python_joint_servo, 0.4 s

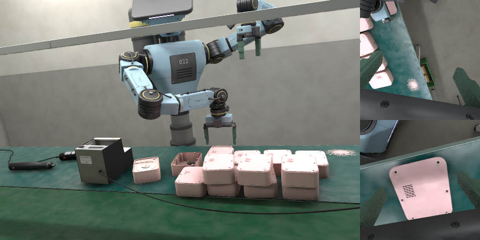R joints 63 11 -91 101 63 -89 136, 331 24 36, 0 0 -100, 71 70 0, 110. L joints 121 48 -91 114 -62 102 -97, 354 198 394, 0 0 -100, -25 97 0, 110. Torso joints 270. Camera 1369 -677 475, -87 43 -25, 47 88 -11
right.servo_j([1.099, 0.199, -1.588, 1.768, 1.096, -1.557, 2.371])
right.gripper.move(0.110)
left.servo_j([2.106, 0.835, -1.582, 1.989, -1.080, 1.772, -1.689])
left.gripper.move(0.110)
torso.move(0.270)

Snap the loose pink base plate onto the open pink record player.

right.servo_j([1.064, 0.197, -1.610, 1.729, 1.058, -1.520, 2.350])
